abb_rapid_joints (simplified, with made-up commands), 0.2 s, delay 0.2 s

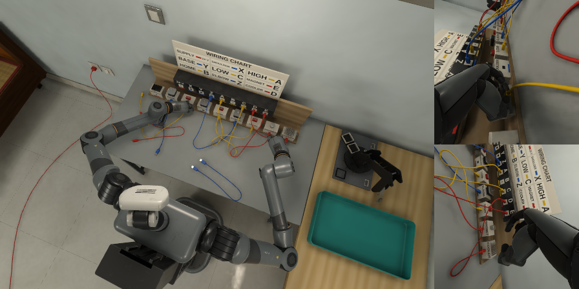R joints 4 58 -4 129 45 -60 -17, 568 -297 1005, 48 -26 -84, 65 74 15, 16, tips 18 23 107, 26 69 109, 6 44 75, -13 40 67. L joints 34 66 -63 84 -22 10 43, 656 253 833, 65 6 -76, -29 94 -18, 1, tips 17 -32 107, 25 -55 109, 6 -45 63, -14 -43 56. Torso joints 646. Base. Camera 95 -193 2108, 31 14 -94, 41 -91 0
T_ROB_R: MoveAbsJ [4.3,57.8,-4.0,129.5,44.9,-59.6,-16.9], v10, fine, tool0;
T_ROB_R: g_MoveTo 16.3;
T_ROB_R: Set_thumb [17.6,23.4,107.1];
T_ROB_R: Set_index [26.0,69.0,108.7];
T_ROB_R: Set_middle [5.6,43.5,75.1];
T_ROB_R: Set_ring [-13.1,39.9,66.6];
T_ROB_L: MoveAbsJ [33.8,66.0,-62.6,83.5,-22.3,10.4,43.4], v10, fine, tool0;
T_ROB_L: g_MoveTo 1.2;
T_ROB_L: Set_thumb [16.9,-32.2,107.2];
T_ROB_L: Set_index [24.7,-55.0,108.8];
T_ROB_L: Set_middle [5.6,-44.9,63.2];
T_ROB_L: Set_ring [-13.6,-42.8,56.4];
Set_torso [645.9];
Set_base [0.0,0.0,0.0];

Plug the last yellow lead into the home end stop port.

T_ROB_R: MoveAbsJ [4.4,57.8,-4.1,129.5,44.9,-59.6,-16.9], v10, fine, tool0;
T_ROB_R: Set_thumb [17.7,22.6,107.6];
T_ROB_R: Set_index [25.8,69.0,108.6];
T_ROB_R: Set_middle [5.6,43.5,75.2];
T_ROB_R: Set_ring [-13.3,40.3,66.0];
T_ROB_L: MoveAbsJ [33.4,66.3,-62.2,83.9,-22.2,10.0,43.2], v20, fine, tool0;
T_ROB_L: g_MoveTo 0.1;
T_ROB_L: Set_thumb [17.9,-37.2,106.2];
T_ROB_L: Set_index [24.7,-51.0,106.8];
T_ROB_L: Set_middle [5.6,-44.9,63.1];
T_ROB_L: Set_ring [-13.4,-42.5,56.6];
Set_base [0.1,0.0,0.0];
